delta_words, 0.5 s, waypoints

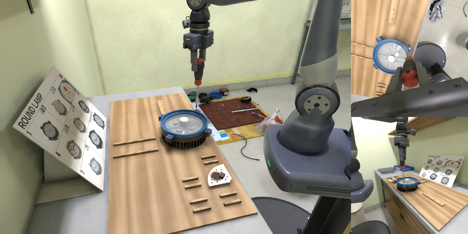R 76 284 809, 0 100 0, 70 0 72, 31. Camera 545, -1 52 85, 100 2 0

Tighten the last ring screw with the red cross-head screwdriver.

R left 1 down 7 away 4 ccw 6 close 10
